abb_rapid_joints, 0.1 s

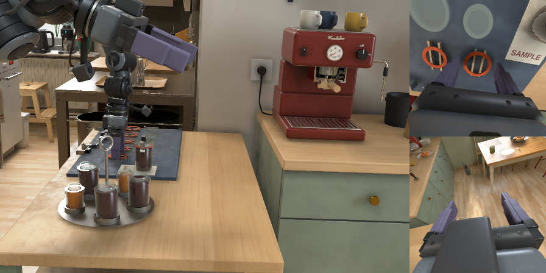R joints -8 22 -6 134 10 -59 16, 526 -291 1228, 93 -9 -36, -10 -100 1, 94. L joints 63 65 -121 92 -35 -12 -66, 309 445 838, -1 0 -100, 0 -100 0, 70. Torso joints 608. Base. Camera 544 -961 1302, 3 96 -28, 100 -1 4
T_ROB_R: MoveAbsJ [-7.6,22.0,-5.7,134.4,10.5,-58.7,15.5], vmax, fine, tool0;
T_ROB_R: g_MoveTo 94.0;
T_ROB_L: MoveAbsJ [62.5,65.0,-121.0,91.5,-34.5,-12.2,-66.4], vmax, fine, tool0;
T_ROB_L: g_MoveTo 70.1;
Set_torso [607.6];
Set_base [0.0,0.0,0.0];

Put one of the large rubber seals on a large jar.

T_ROB_L: MoveAbsJ [61.5,64.0,-121.0,90.2,-33.5,-12.0,-66.5], vmax, fine, tool0;
